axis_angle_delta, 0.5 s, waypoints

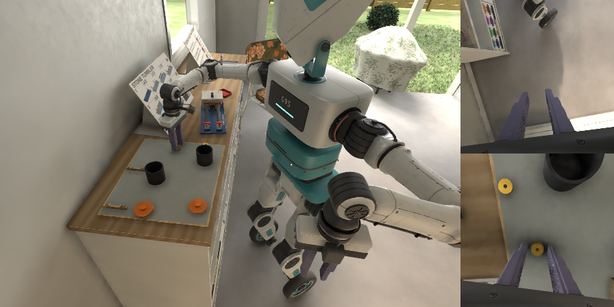R 449 -325 35, 0 0 -100, 73 68 0, 38. L 340 430 178, 0 0 -100, -82 58 0, 32. Base. Camera 640 590 750, -34 -69 -64, -90 43 2

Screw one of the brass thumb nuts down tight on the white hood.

right position: 0.0 0.0 -1.1; rotation: 0.50 -0.86 -0.02 0.1; gripper: 0.0
left position: 0.0 0.0 0.0
base: 0.0 0.0 0.0
